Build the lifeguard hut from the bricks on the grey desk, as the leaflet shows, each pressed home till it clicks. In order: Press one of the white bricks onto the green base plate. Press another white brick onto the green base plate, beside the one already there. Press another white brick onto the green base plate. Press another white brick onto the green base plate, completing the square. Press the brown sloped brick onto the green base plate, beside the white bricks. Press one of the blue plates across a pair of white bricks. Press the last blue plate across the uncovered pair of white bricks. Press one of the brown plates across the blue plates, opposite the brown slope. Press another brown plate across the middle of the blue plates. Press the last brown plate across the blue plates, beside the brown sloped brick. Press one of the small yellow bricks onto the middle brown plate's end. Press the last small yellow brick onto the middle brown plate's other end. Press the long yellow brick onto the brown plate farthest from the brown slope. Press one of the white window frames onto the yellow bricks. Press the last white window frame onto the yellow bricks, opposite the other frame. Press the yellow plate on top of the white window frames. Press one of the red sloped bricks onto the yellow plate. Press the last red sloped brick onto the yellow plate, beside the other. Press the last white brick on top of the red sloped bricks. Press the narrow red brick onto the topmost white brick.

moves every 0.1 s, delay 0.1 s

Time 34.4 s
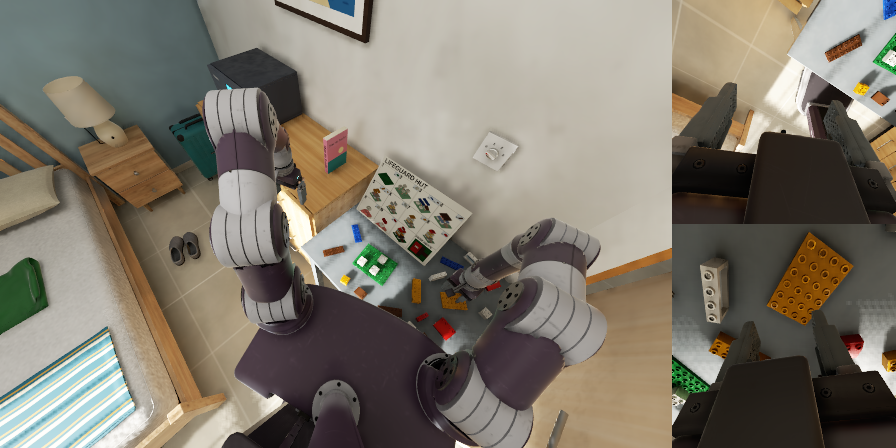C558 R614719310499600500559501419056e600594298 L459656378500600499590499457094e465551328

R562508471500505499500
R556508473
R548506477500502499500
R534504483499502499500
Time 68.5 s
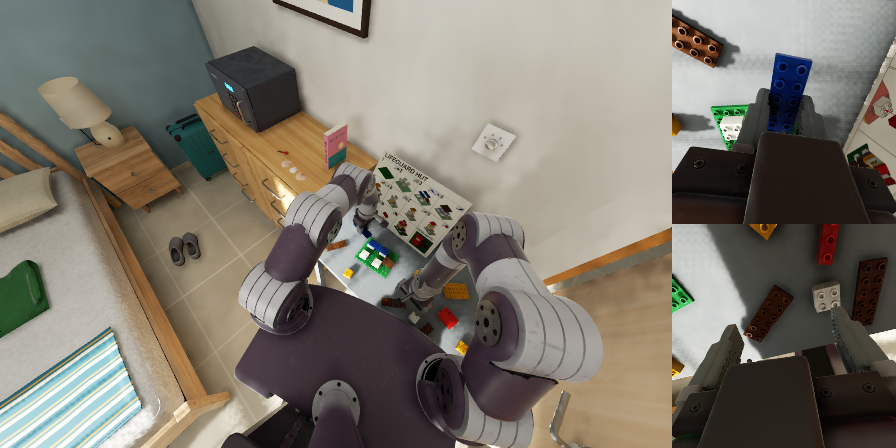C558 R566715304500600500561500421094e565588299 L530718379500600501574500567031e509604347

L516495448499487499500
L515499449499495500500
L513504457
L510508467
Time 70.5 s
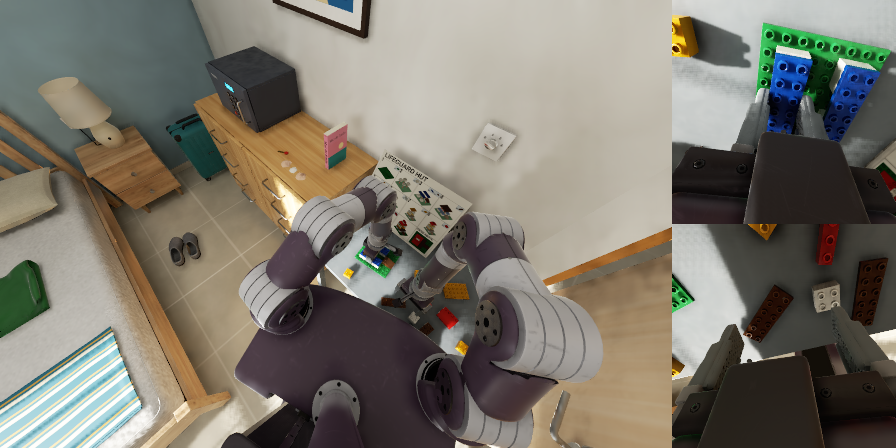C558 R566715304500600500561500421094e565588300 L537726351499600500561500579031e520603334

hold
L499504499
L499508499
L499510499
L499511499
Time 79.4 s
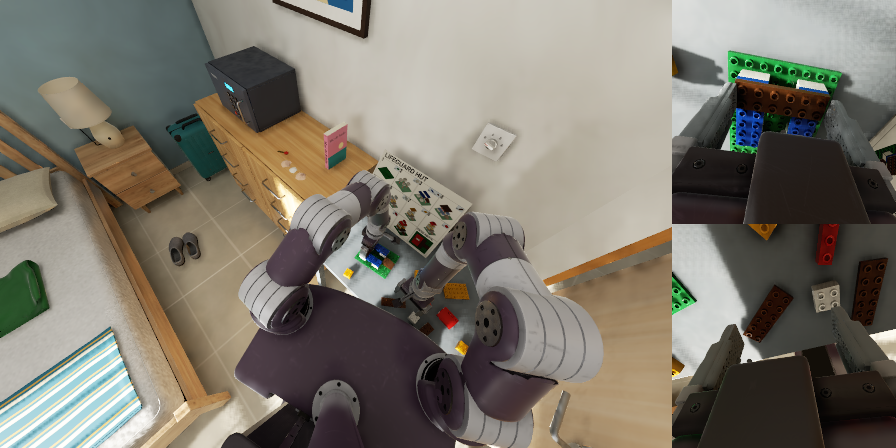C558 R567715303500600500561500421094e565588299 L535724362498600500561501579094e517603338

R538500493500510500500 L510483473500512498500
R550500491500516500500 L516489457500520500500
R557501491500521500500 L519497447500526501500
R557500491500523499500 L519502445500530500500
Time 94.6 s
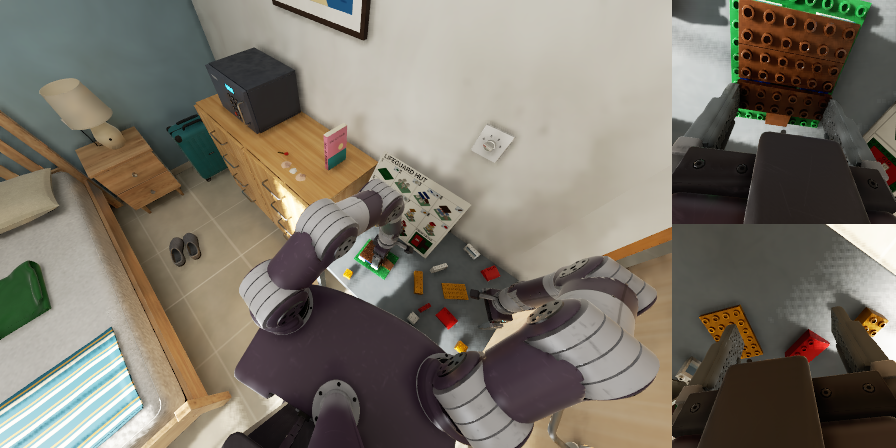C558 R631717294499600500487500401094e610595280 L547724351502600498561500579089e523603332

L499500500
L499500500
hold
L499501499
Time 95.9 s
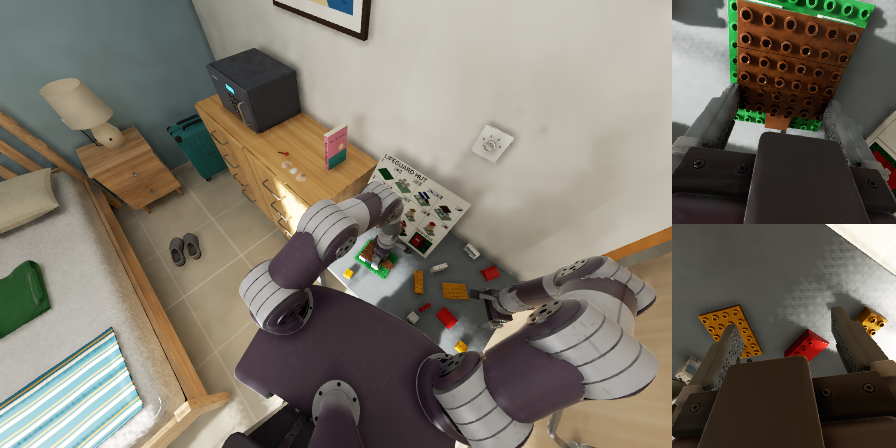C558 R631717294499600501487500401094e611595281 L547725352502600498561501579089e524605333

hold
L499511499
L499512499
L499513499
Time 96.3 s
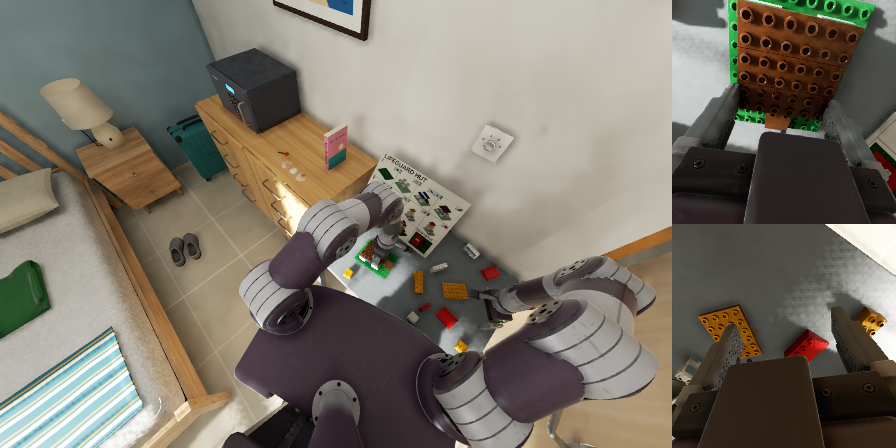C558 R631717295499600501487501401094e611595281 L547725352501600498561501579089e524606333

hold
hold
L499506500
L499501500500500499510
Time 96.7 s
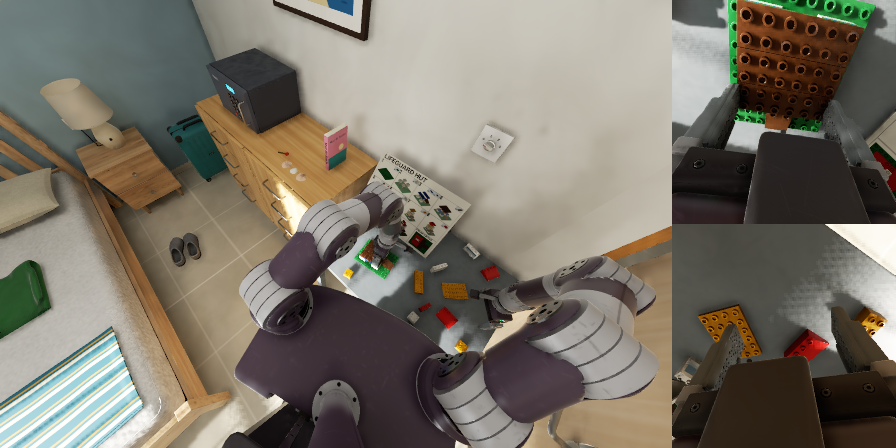C558 R631717295499600501487501401094e611595281 L547725352501600498561501579089e524606333

L499500499
hold
L498500499
hold
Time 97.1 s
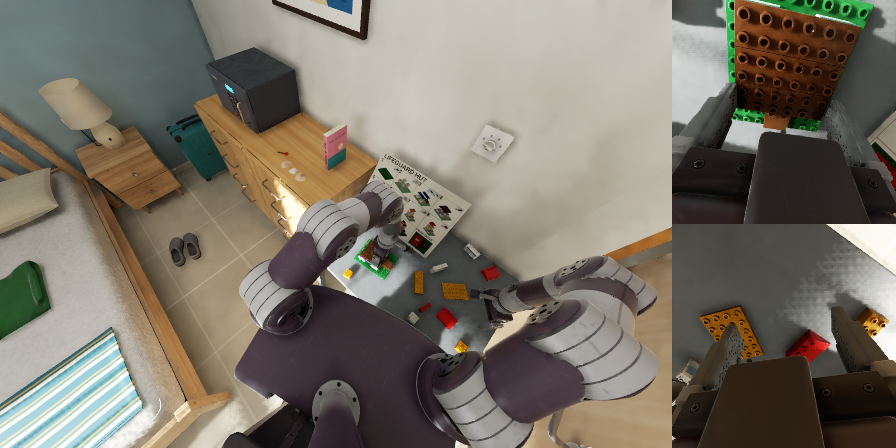C558 R631717294499600500487500401094e610595280 L547725351502600498561501579094e523605332

hold
hold
R494500492500495499462 L498488499501500500500
R489502483500488499500 L496474499502499502500
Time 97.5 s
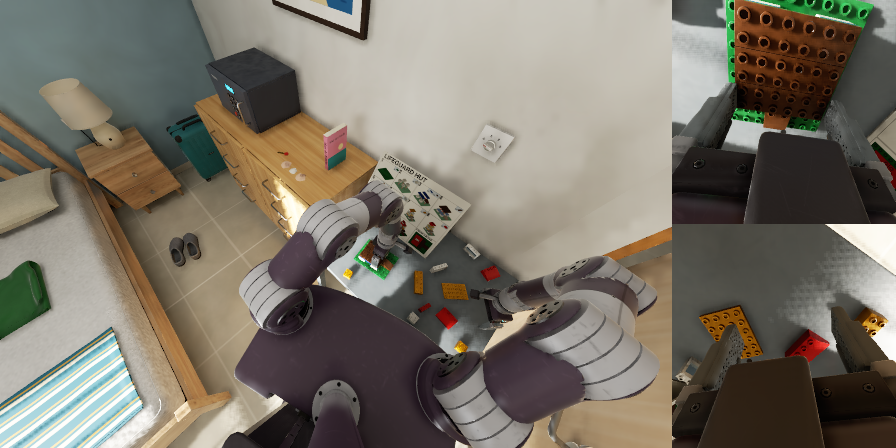C558 R631717294500600500488500401094e610595280 L547725351502600498561501579094e523605332

R483504473500478500500 L489461496
R479506466500468500500 L478455490501499501500
R478506464500462500500 L461456487500498500500
R478506464500460500500e495504478 L447459488500498500500
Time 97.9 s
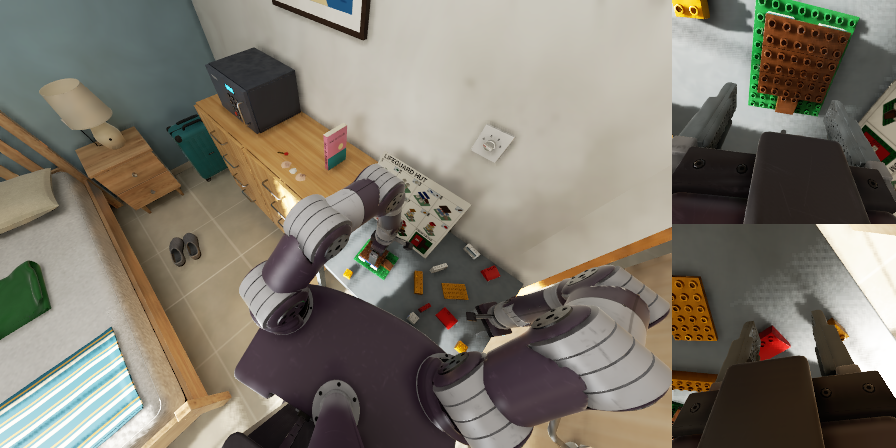C558 R624719282500600500524500403056e610594275 L540709349501600500560499580094e520590330

R480505467500465500500 L439464494500497501500
R482504471500472500500 L436467502499497501500
R486504478500482500500 L436470512499497501500
R491502486500490500500 L438472522500496501500
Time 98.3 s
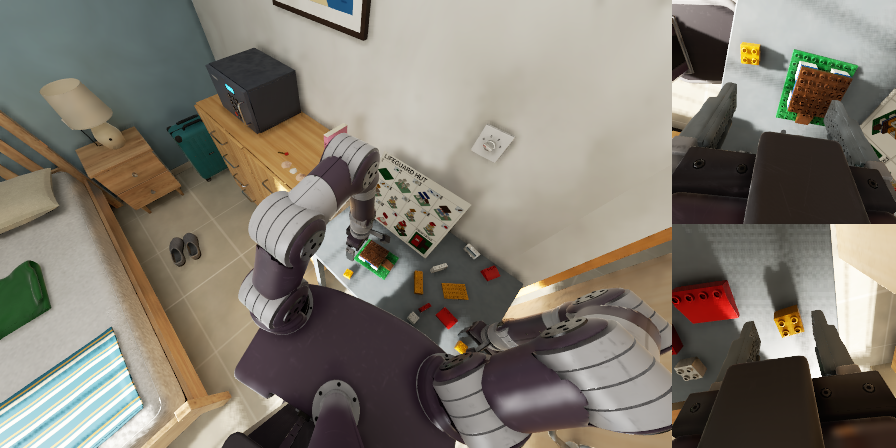C558 R616722269500600500565500424056e609596267 L516694348501600500556499583094e505572330

R495500493 L442475533500496502500
L447480542499497502500
R501499500500500500500 L457488546500498502500
L467496544500498502500
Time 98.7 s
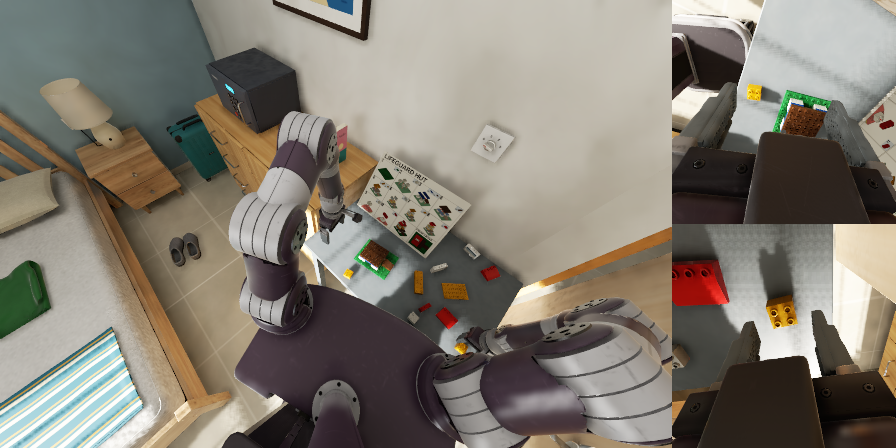C558 R615723266500600500569500428056e607596263 L494685362501600500552500585094e487564334

L480503531
R499500499 L490507517501499501500
L495506507
hold
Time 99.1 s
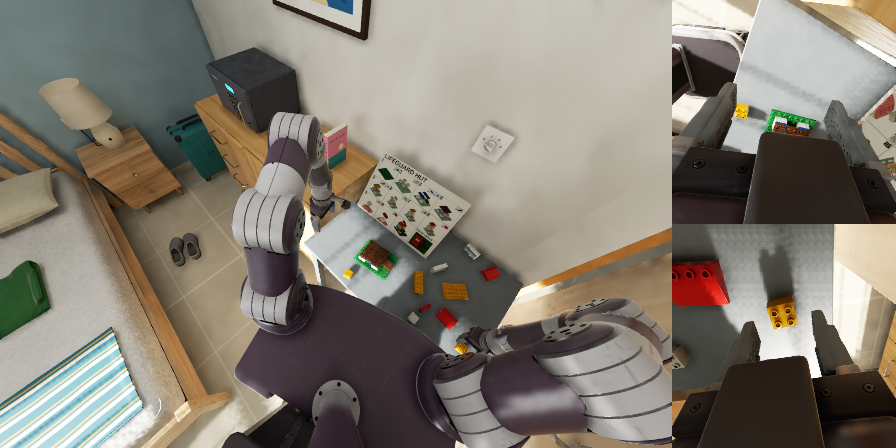C558 R615723266500600500569500428056e608596263 L487687373500600500551500586094e481568340

hold
hold
hold
hold
R501499500
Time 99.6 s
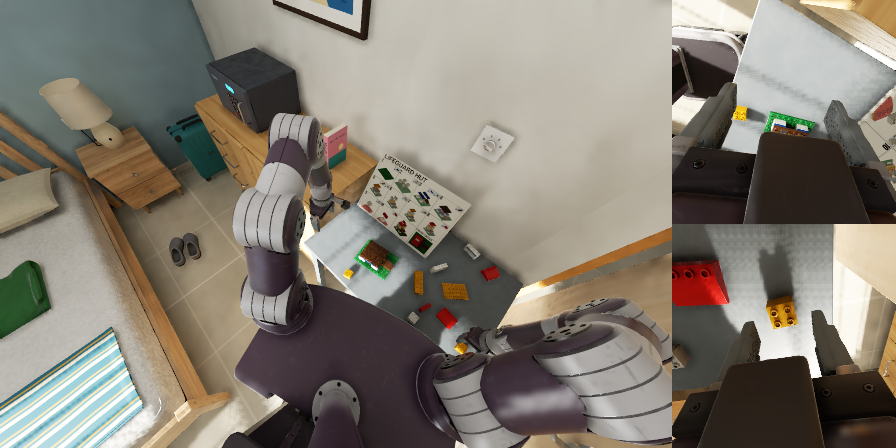C558 R615723266500600500569500428056e608596263 L487687374500600500551500586094e481568341

hold
R500500499
hold
hold
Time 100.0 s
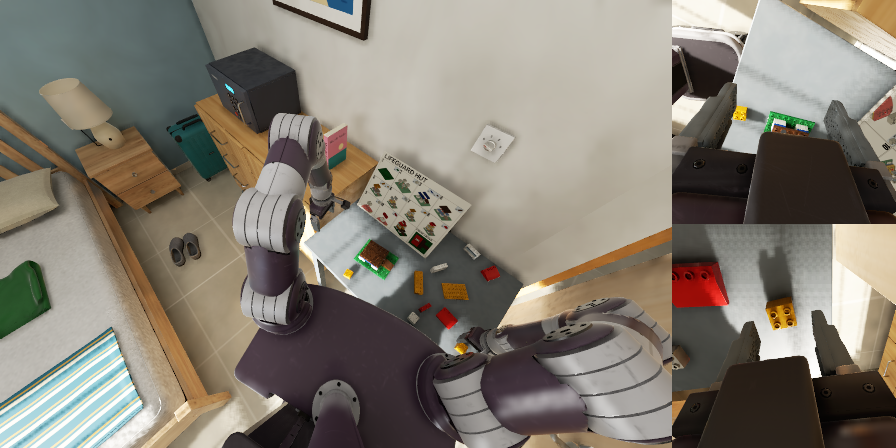C558 R615723266500600500569500428056e608596263 L487687374500600500551500586094e481568341

R498506500500497500492
R496515500500495500500
R496521499500496500500
R498521499
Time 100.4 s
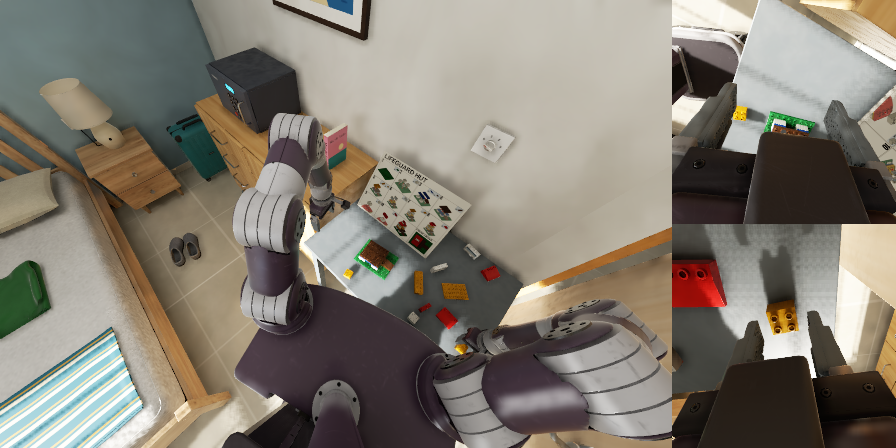C558 R614727266499600500572500431048e608600263 L487687374500600500551500586094e481568341

R499514500
R500506500
hold
hold
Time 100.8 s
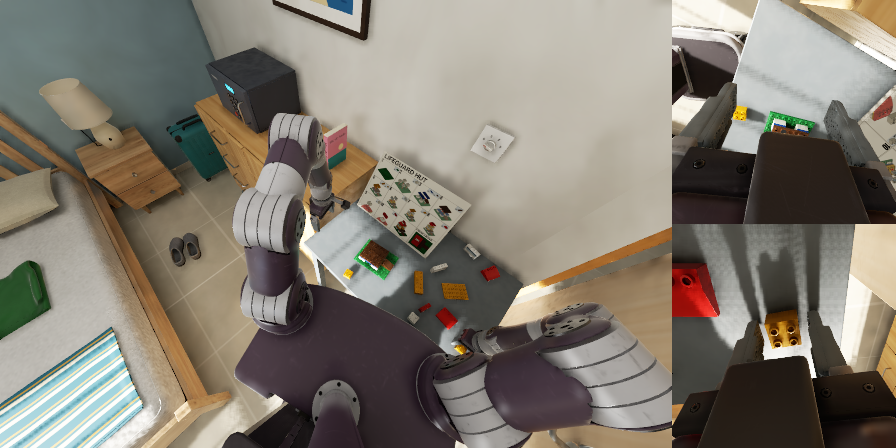C558 R614733266499600500573500431048e607606263 L487687374500600500551500586094e481568341

R499499499500500500472
hold
hold
hold
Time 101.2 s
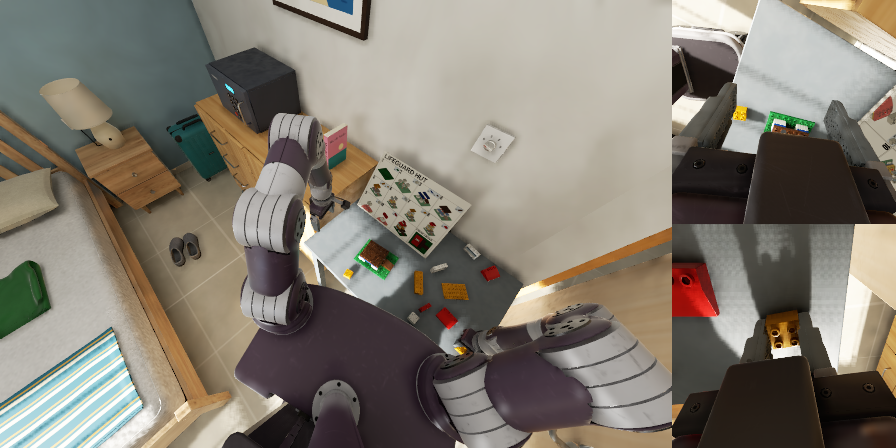C558 R614732266499600500573500431031e607606263 L487687374500600500551500586094e481568341

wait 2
R496493504
R489486511
R476483526500499499500
R462484540
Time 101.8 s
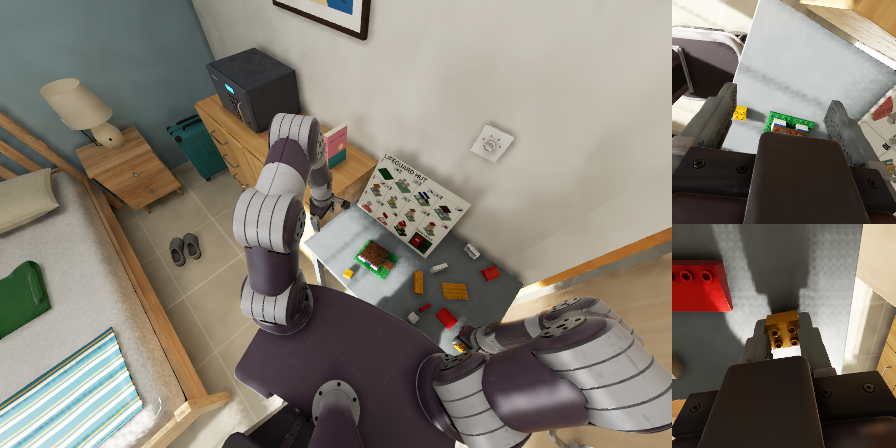C558 R611729270500600500573500431031e605604265 L487687374500600500551500586094e480568341

R454486549500498500500
R451488550
R451491549500498500500e472489556 Le500500499
R452492549500498500500e465491549
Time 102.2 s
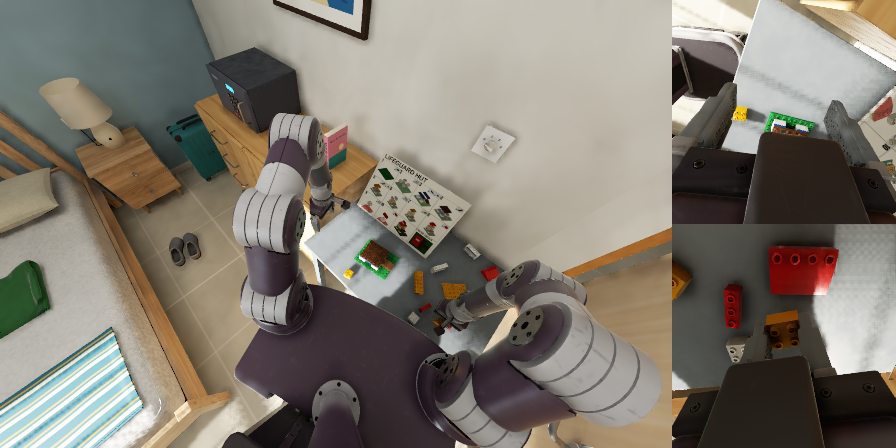C558 R593723291500600500574500433031e588598279 L487687374500600500551500586094e481568341

R453492551500498500500e454496529
R453491553500497500500e450499516 Le500502499
R451491552
R451492553501498501500
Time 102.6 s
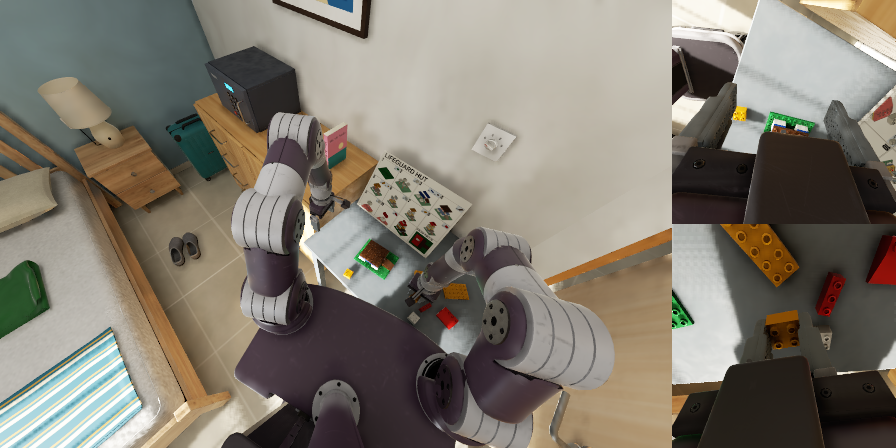C558 R573719312501600500577499436031e571594295 L487686373500600500551500586094e481568340

R452494554501498501500
R452494554500498501500
R453495551500498501500
R456497547
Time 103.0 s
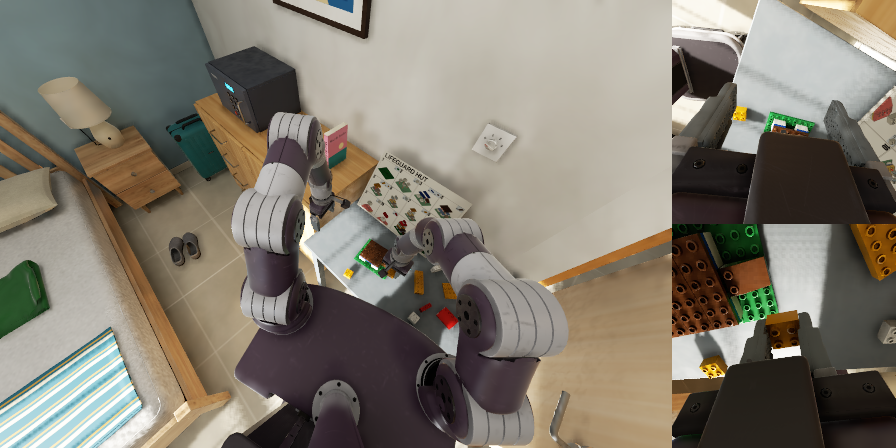C558 R553716334501600499578499438031e555597302 L487686374500600500551500586094e481568340

R463499540501499501500
R471502531
R483505519
R492507509
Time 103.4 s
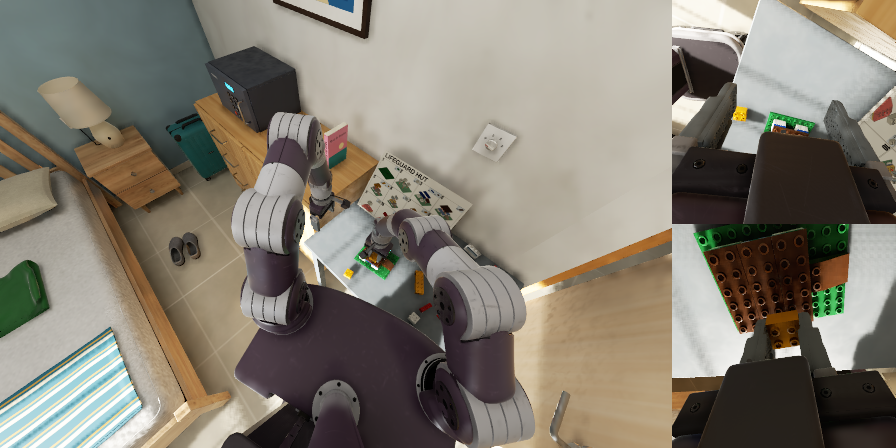C558 R539716350501600499579499439031e546603308 L487686373500600500551500586094e481567339

R498505503
hold
hold
hold
hold
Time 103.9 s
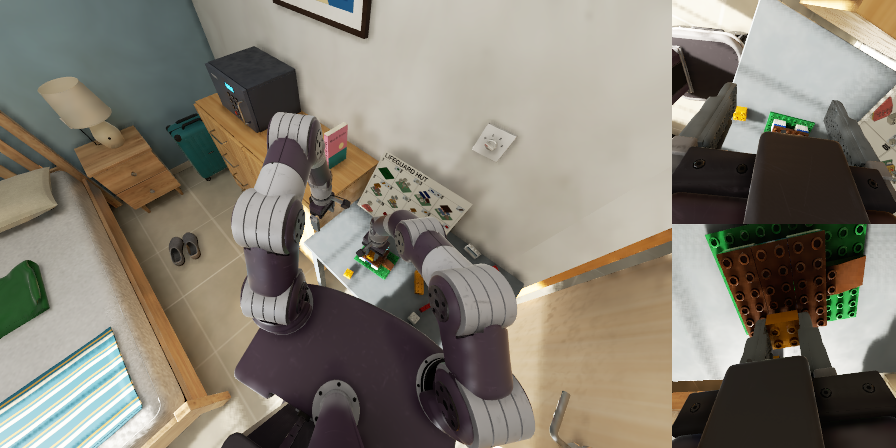C558 R538718352500600500579500439031e544607309 L487686373500600500551500586094e481568340

hold
hold
R501499498
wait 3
R499503498500500501500
R498506498500501502500
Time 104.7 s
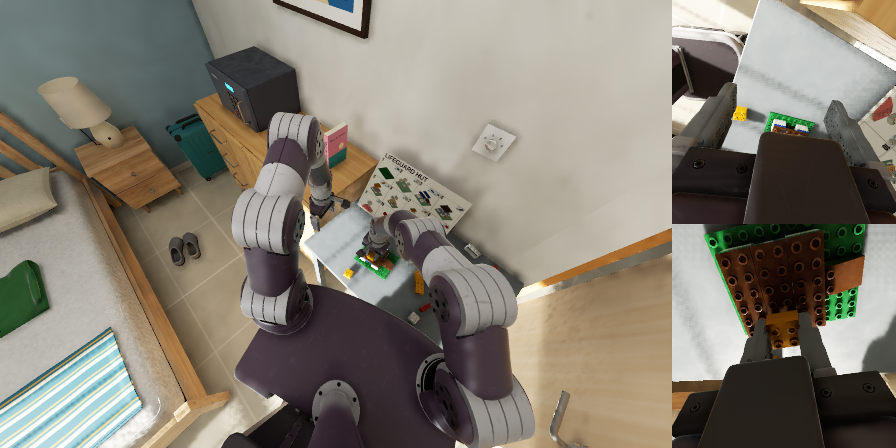C558 R538718351500600500579500439031e544607309 L487686373500600500551500586094e481568340

R499505498
hold
R500500498
R500500499
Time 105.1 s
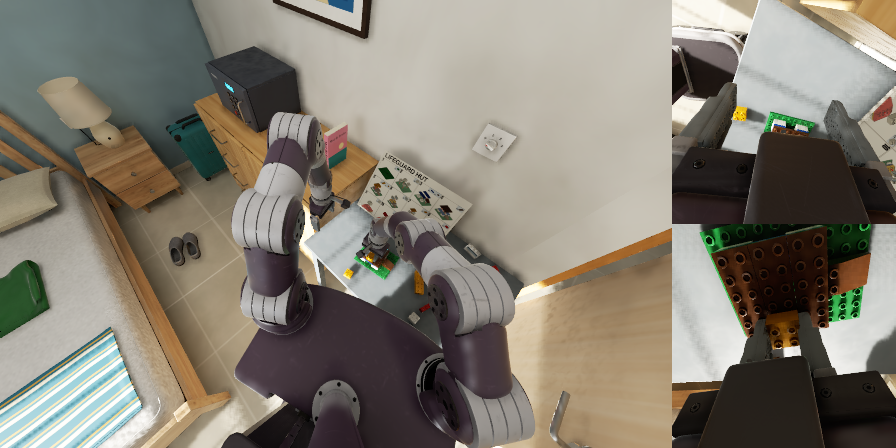C558 R538720351498600499579501438031e545608309 L487686373500600500551500586094e481568339

R500501499
R501501499
R501501499
hold
hold
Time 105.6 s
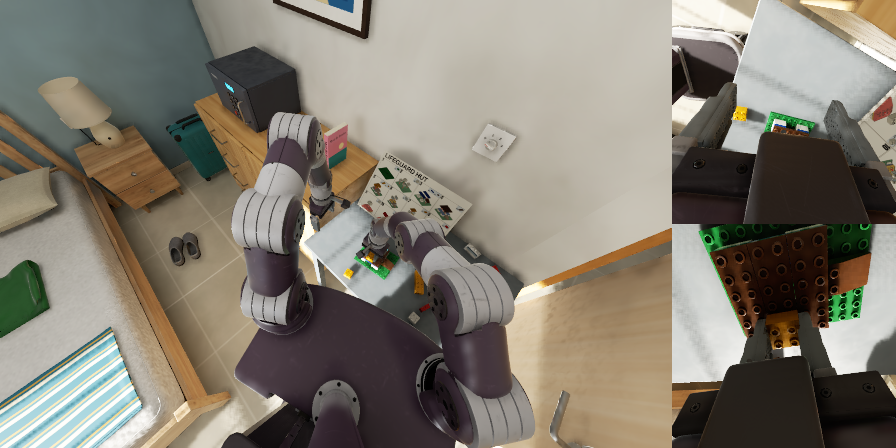C558 R538721351498600499579501438031e545609310 L487686374500600500551500586094e481568340

R501504499
R501506499
R501507499
R501507499
hold
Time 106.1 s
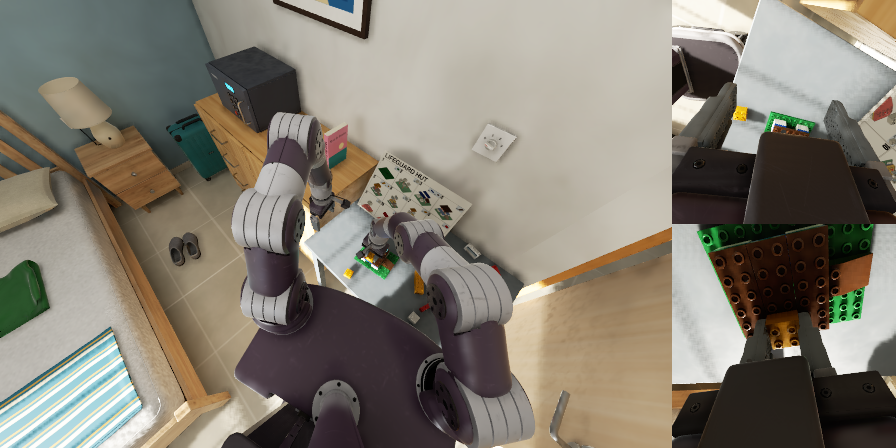C558 R538721352498600499579501438031e545610310 L487686374500600500551500586094e481568340

hold
R501503499
R501500499500500500511
hold
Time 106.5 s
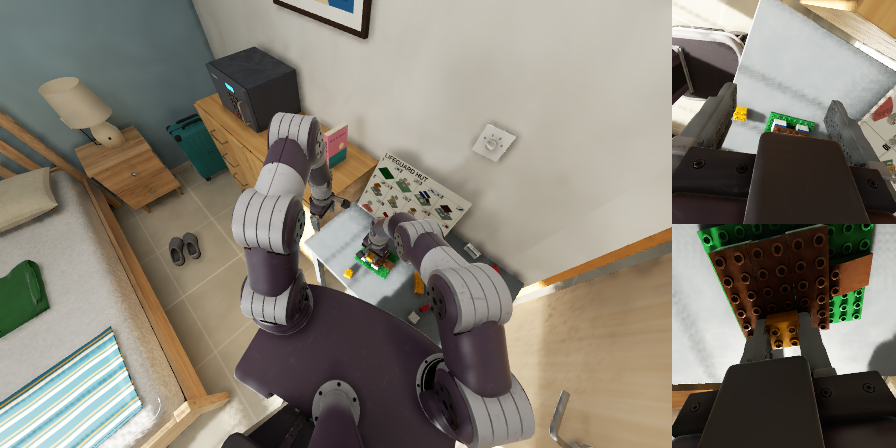C558 R538721352498600500579501438033e545610310 L487686374500600500551500586094e481568340

R500499498
hold
hold
hold
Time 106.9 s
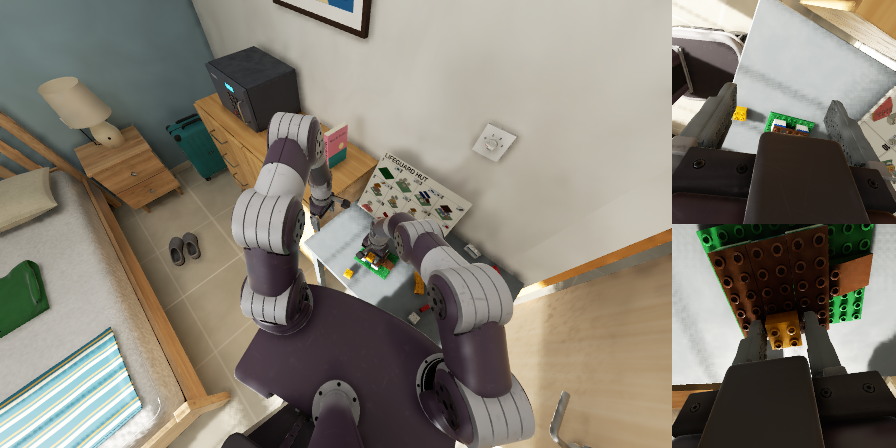C558 R537721351498600499579501438042e545609309 L487686373500600500551500586094e481567340

hold
R501489499501500499500
R499479498
R490476493500499499500
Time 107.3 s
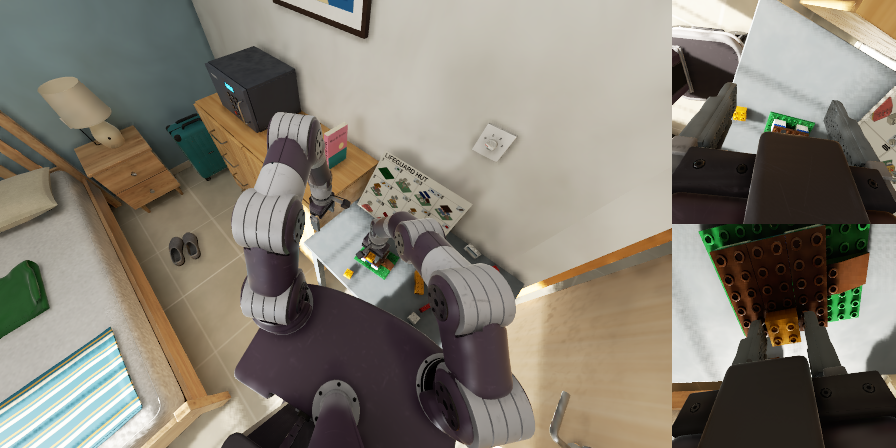C558 R537719351499600500579501438042e544608309 L487686373500600500551500586094e481568339

R479482487500498499514
R466496479500496499500
R457509474500495500500
R458517473499495500500
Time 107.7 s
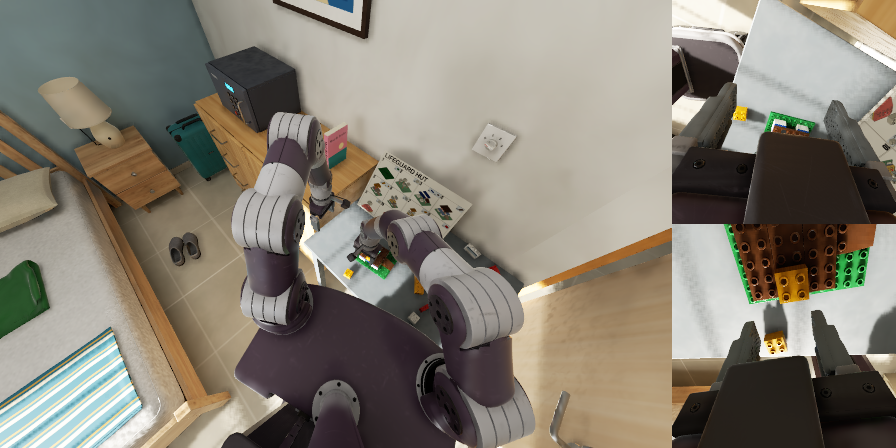C558 R527714345500600500581500441056e539600306 L487686373500600500551500586094e481568340

R465518478500496501500
R477515485500497501500
R487511491
R494506495
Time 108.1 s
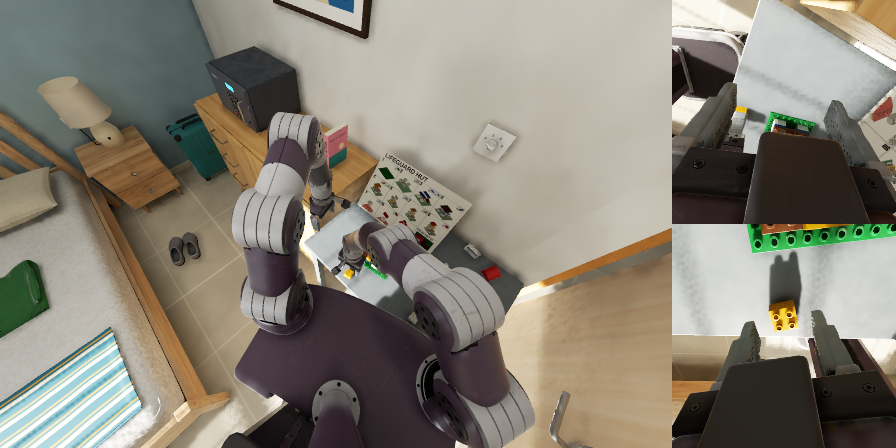C558 R514721337501600500584500446056e529605303 L487686374500600500551500586094e481568340

hold
R500499499
hold
R500500499500500500492
R501505498500499500500
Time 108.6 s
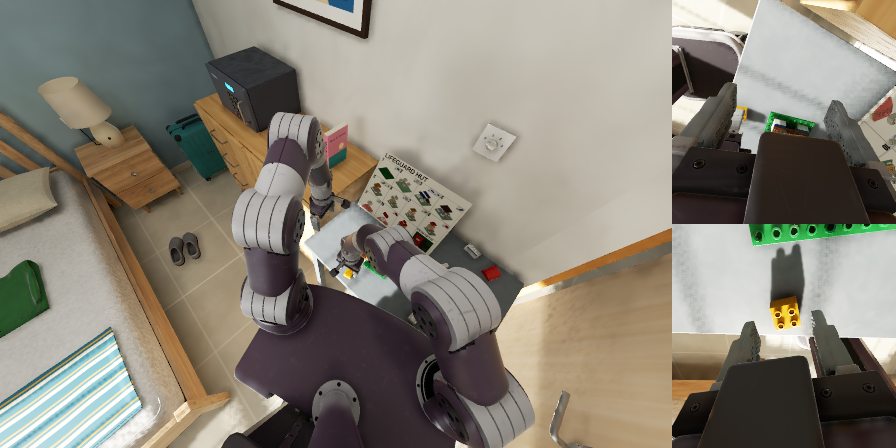C558 R513722337500600500584500446056e528606303 L487686374500600500551500586094e481568340

R501510497
R501517498500499500500
R501520498
R501515499
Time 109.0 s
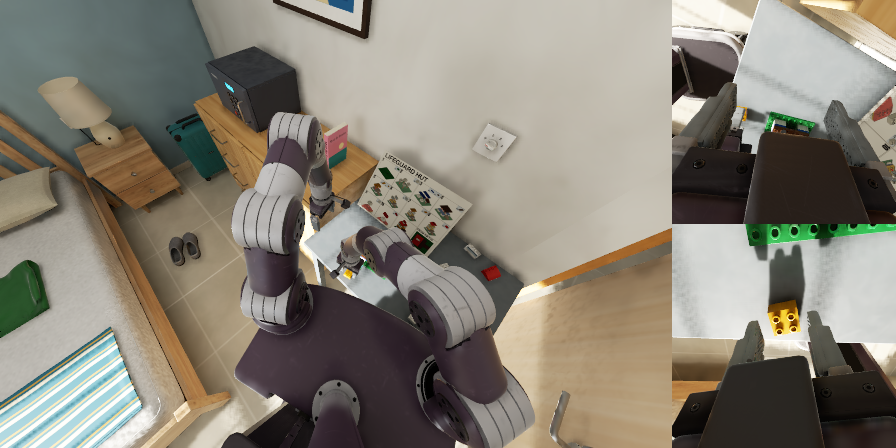C558 R513727336500600500585500447048e528610303 L487686374500600500551500586094e481568340

R500506499
R500501499
hold
R501499499501500500473
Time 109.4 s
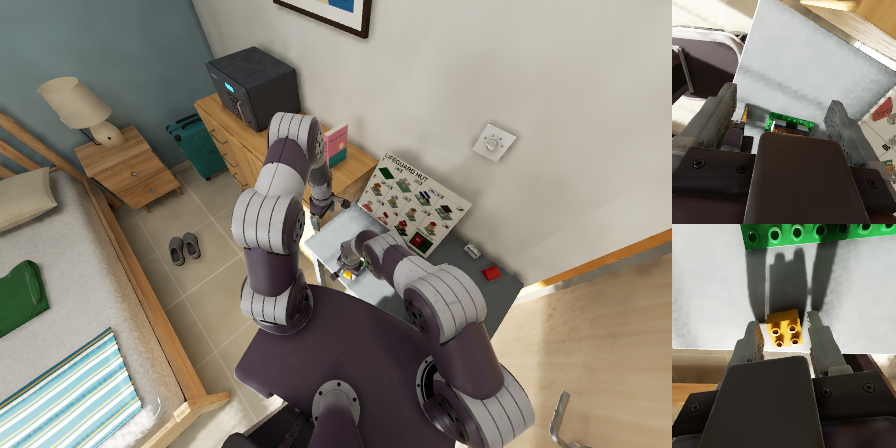C558 R513731336500600500585500447048e527614303 L487686373500600500551500586094e481568340

hold
hold
hold
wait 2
R501487500
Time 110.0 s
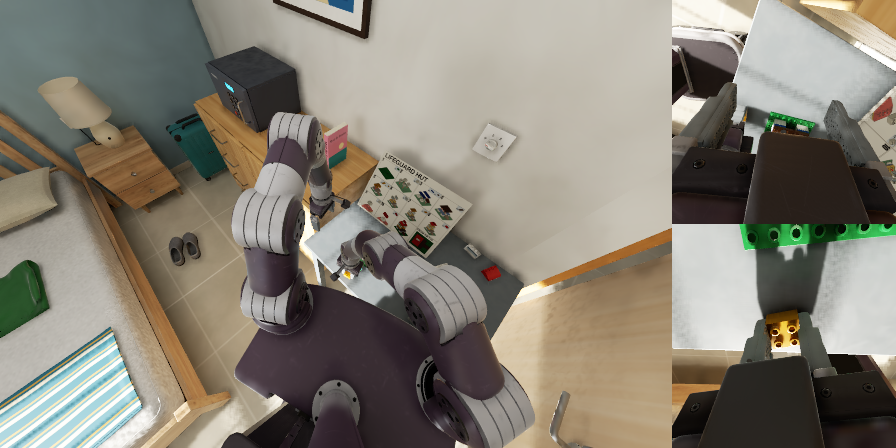C558 R513731336500600500585500447031e527614303 L487686374500600500551500586094e481568340

R505473503500501500500
R517459513499502500500
R532455524499503500500
R544460534499504500500
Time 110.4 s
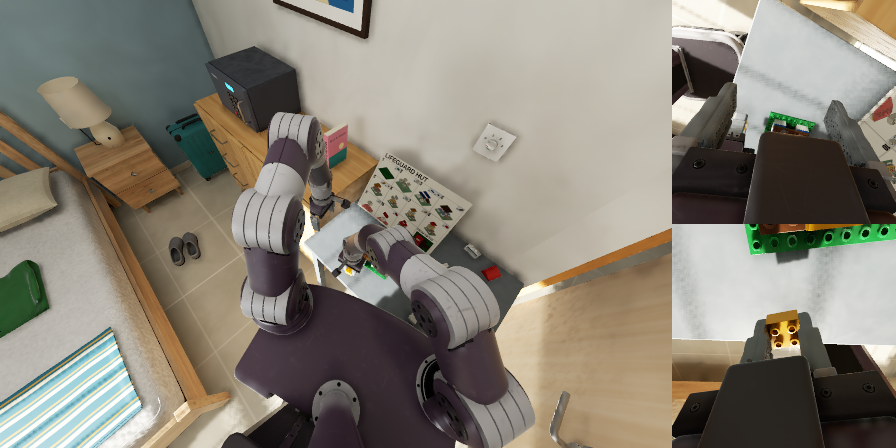C558 R516721339500600501584500446031e530606304 L487686374500600500551500586094e481568340

R550471539499504500500
R552486541500504499500
R550499539500504499500
R539514529501503499500
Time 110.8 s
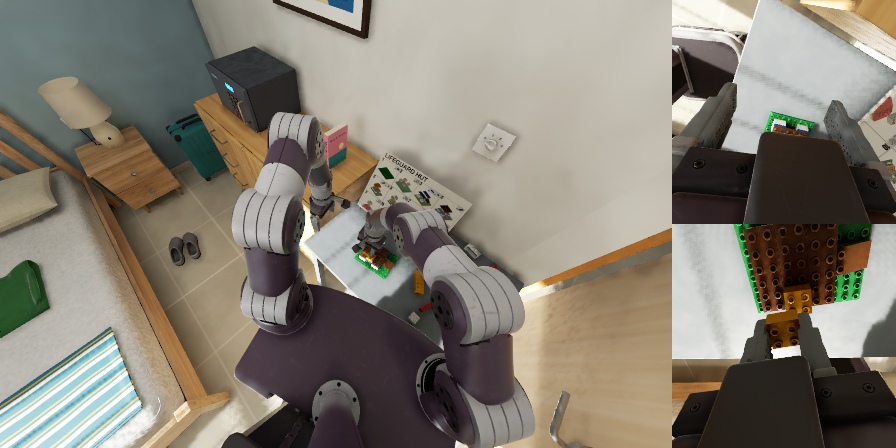C558 R535709354499600499581500441031e543600309 L487686374500600500551500586094e481568340

R525523517501502499500
R513523507
R505516502
R501508500
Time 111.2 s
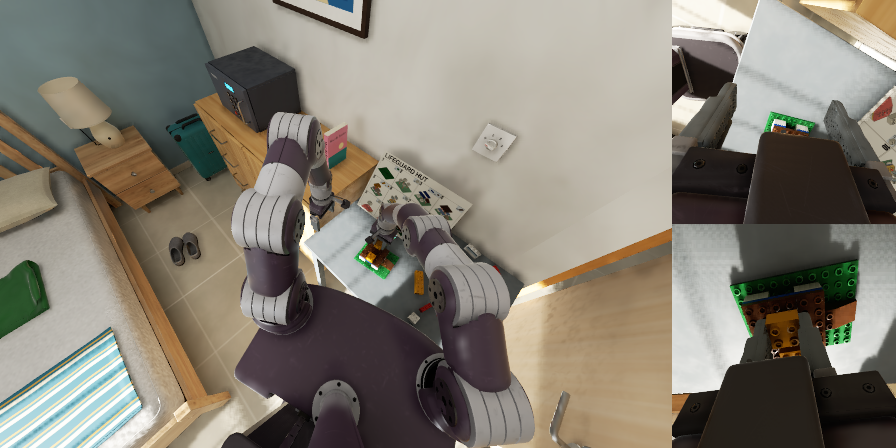C558 R547717363500600499579499439031e550611313 L487686373500600500551500586094e481567339

hold
R501500498
hold
hold
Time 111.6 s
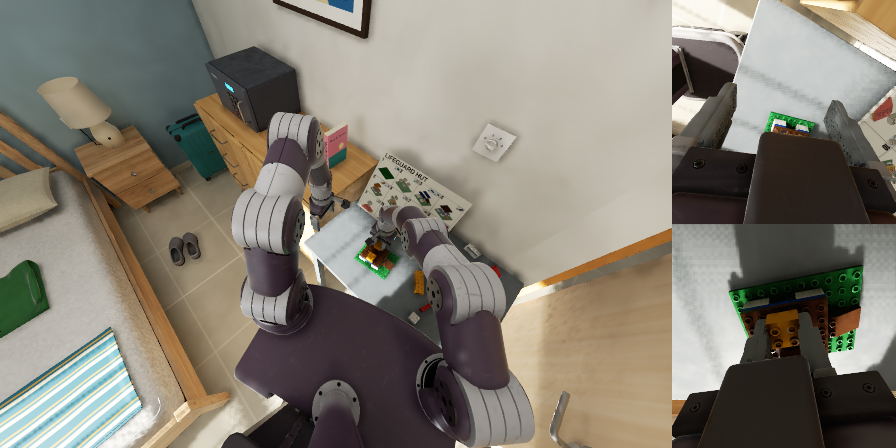C558 R547719364500600500579500439031e550613314 L487686373500600500551500586094e481567339

R501501499
R501502499
R501502499
R501501500
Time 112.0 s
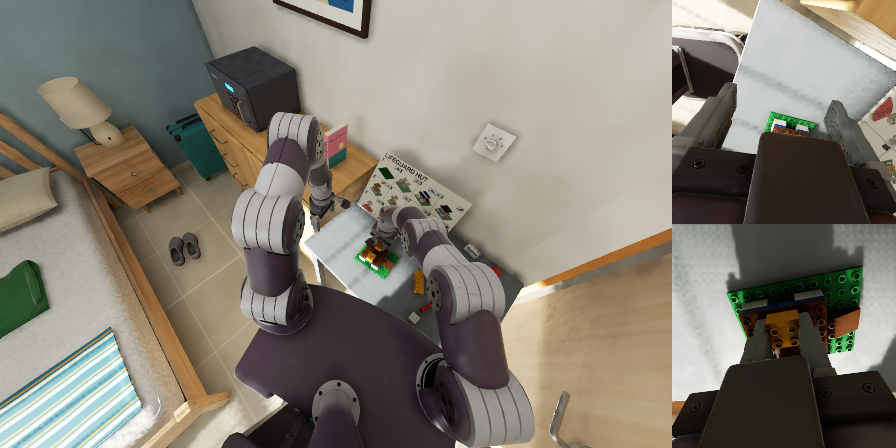C558 R547720363500600500579500439031e550614314 L487686373500600500551500586094e481568339

hold
R500500499
R500501499
hold
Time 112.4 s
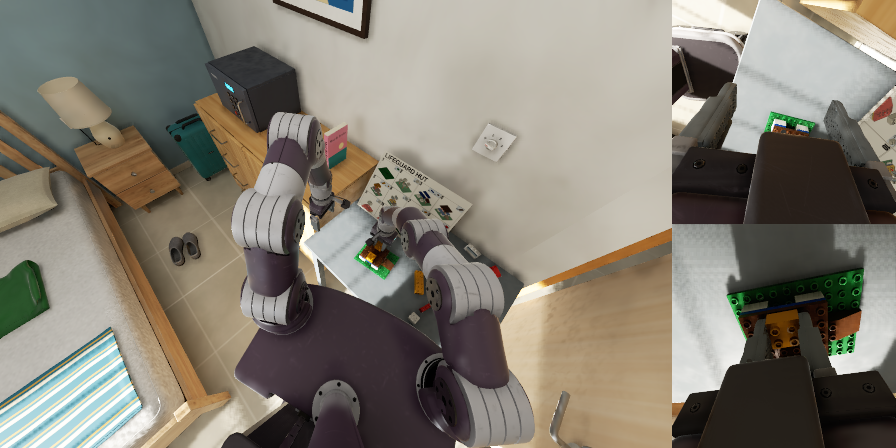C558 R547720364500600500579500439031e550615314 L487686373500600500551500586094e481567339

R500501498
hold
hold
R500504498
R500506498
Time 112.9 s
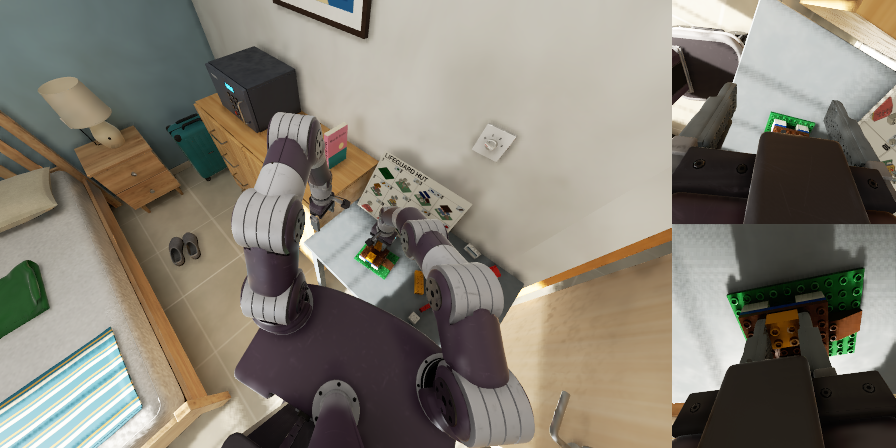C558 R547720364500600500579500438031e550615314 L487686374500600500551500586094e481568340

R500508498
R500508498
R500507498
hold
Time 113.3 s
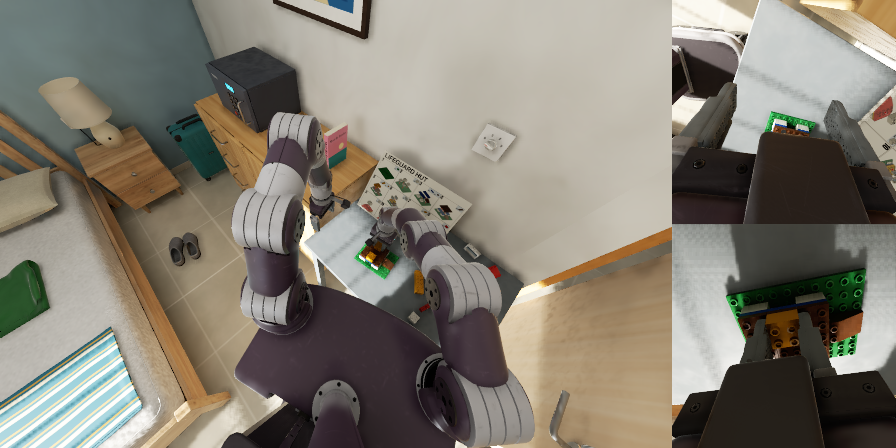C558 R548721365500600500579500439031e550616315 L487686374500600500551500586094e481568340

hold
R500503498
R500500498500500500511
hold
hold
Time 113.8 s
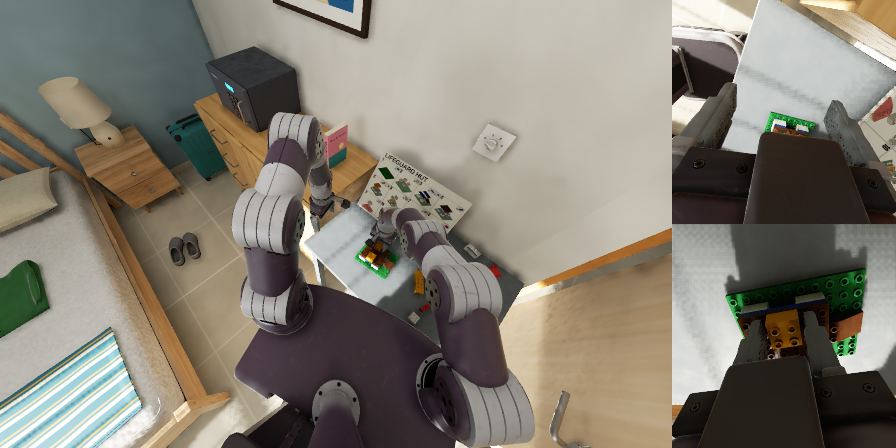C558 R547721364500600500579499439042e550616314 L487686374500600500551500586094e481568340

hold
hold
hold
R501499499
hold
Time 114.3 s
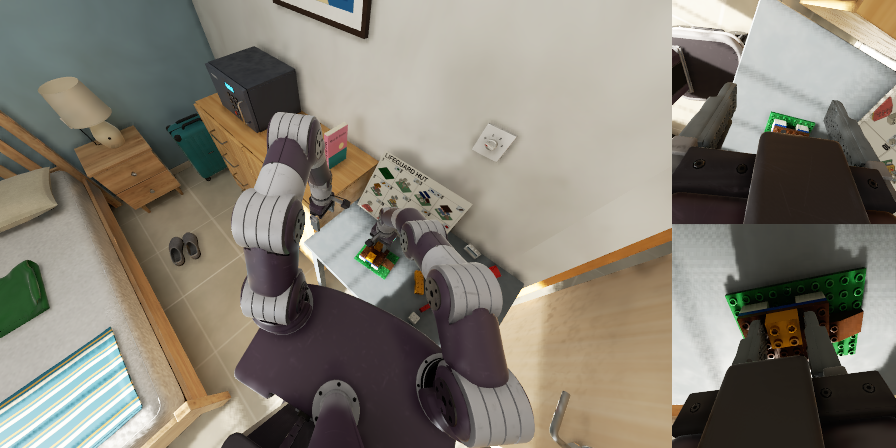C558 R547721364500600500579499439042e550616314 L487686373500600500551500586094e481567340

hold
R500488499500502500500
R501476498500505500500
R507469494500514500500
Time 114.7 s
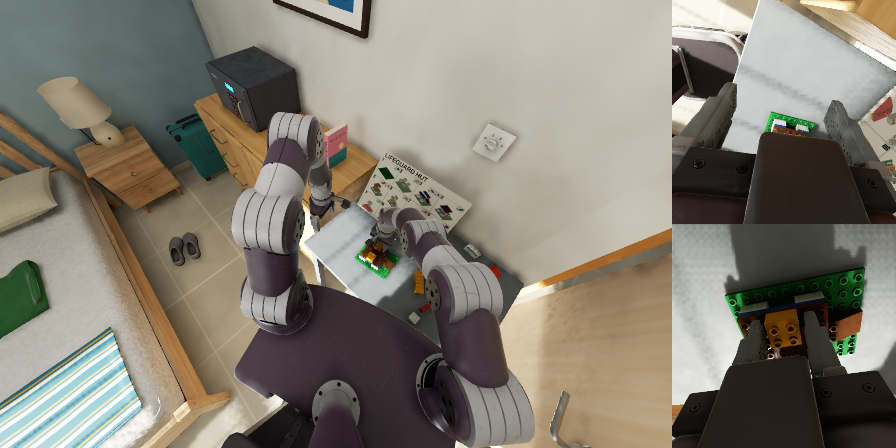C558 R547720363500600500578499438042e550614314 L487686373500600500551500586094e481567339

R514470488500524500540e509471490
R521477481500533500540e513473489 Le501500502
R526485477500539500540
R529494473500542500517
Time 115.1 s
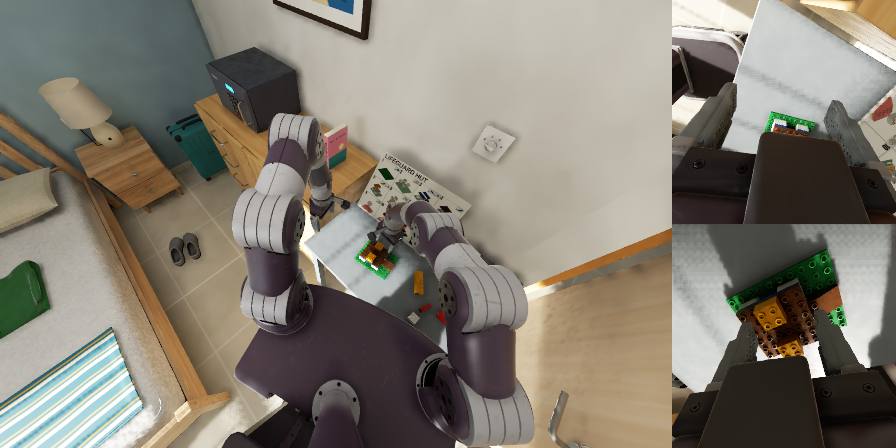C558 R553710359500600500555500417077e553603311 L487688373500600500551500586094e481569340

R531498472500542500500
R534502469499540500500
R538505467499533499500
R543511462499520499500
